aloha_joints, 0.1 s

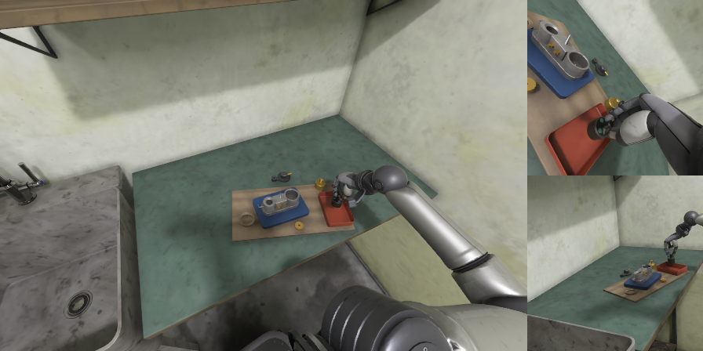R joints 126 125 57 117 -113 -60 7, 349 -453 98, 0 1 -100, 99 -17 0, 4, tips 12 31 104, 20 49 105, 5 47 105, -8 35 48. Torso joints 775. Base. Head -30 48. Camera 117 -42 646, 58 -33 -74, -50 -87 0
[2.198, 2.190, 0.991, 2.036, -1.971, -1.042, 0.121, 0.05, 0.012, 0.031, 0.104, 0.020, 0.049, 0.105, 0.005, 0.047, 0.105, -0.008, 0.035, 0.048, 0.775, 0.000, 0.000, 0.000, -0.524, 0.839]

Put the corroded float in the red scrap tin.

[2.206, 2.211, 0.882, 1.989, -2.020, -0.940, 0.096, 0.00, 0.013, 0.037, 0.102, 0.019, 0.044, 0.103, 0.005, 0.043, 0.104, -0.008, 0.035, 0.048, 0.774, 0.000, 0.000, 0.000, -0.521, 0.839]
